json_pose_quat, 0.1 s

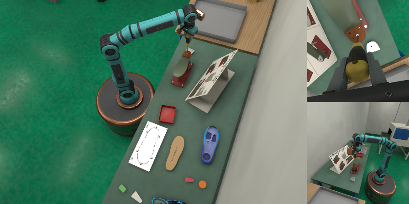R 538 256 326, 0 2 -100, -92 38 0, 31. Base. Camera 750 -811 1588, -21 38 -90, 95 31 -9
{"arm": {"position": [0.538, 0.256, 0.326], "rotation": [0.008, -0.556, 0.831, 0.008], "gripper": 0.031}, "base": [0.000, 0.000, 0.000]}

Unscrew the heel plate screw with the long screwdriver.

{"arm": {"rotation": [0.009, -0.305, 0.952, 0.005], "gripper": 0.022}}
